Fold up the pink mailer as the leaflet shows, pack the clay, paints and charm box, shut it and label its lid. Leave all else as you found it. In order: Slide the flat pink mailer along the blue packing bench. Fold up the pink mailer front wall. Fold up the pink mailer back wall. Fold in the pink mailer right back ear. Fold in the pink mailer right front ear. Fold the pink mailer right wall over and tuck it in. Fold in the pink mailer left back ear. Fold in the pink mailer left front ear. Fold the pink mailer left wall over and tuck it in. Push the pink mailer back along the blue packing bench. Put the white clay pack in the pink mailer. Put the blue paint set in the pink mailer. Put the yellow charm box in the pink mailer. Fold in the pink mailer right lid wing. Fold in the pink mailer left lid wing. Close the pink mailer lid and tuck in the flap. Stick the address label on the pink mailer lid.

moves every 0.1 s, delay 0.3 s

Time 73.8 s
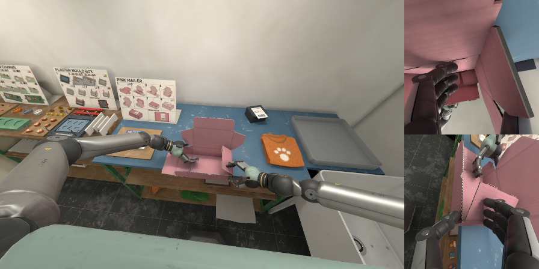C549 R537662321437562548504441581037t500472643i523527645m500527645r477528645e639580252 L489673356587549501514474596052t500536645i523466646m500466646r477466647e394589302 E506549

R493507503498503474500t500492504i500502503m500502503r500500502e442493574
R495510503498502482500t500489504i500504502m500504502r500502502
R497513503498501489500t500489504m500505502
Rt500491503i500504501r500503502
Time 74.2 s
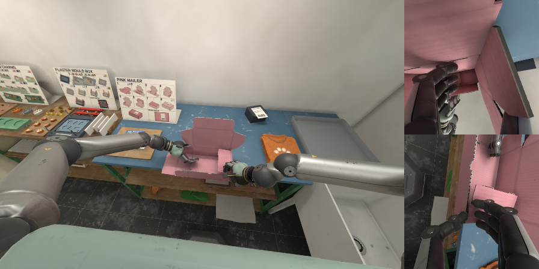C549 R535662320474586544485452586010t500485640i523511644m500512644r477514644e626577277 L489673356587549501514474596052t500536645i523466647m500466646r477466647e394589301 E506549

Rt500498502i500500501m500501502r500501503 L500507498
R501511501497500500500t500492501i500519501m500519502r500520503
Rt500499501i500514502m500514503r500515504 Li500492501
Rt500496500i500519501m500519502r500521504
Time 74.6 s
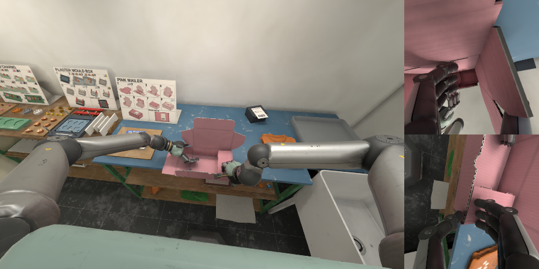C549 R535663321491589545477455586022t500474644i523514645m500514644r477513643e613576292 L490673356587549501514473595053t500536645i523466647m500466646r477466647e395589302 E506549

Rt500495500m500517501r500520503
Rt500493500i500507500m500516500r500519502
Rm500511499r500515500
Rm500499499r500502499
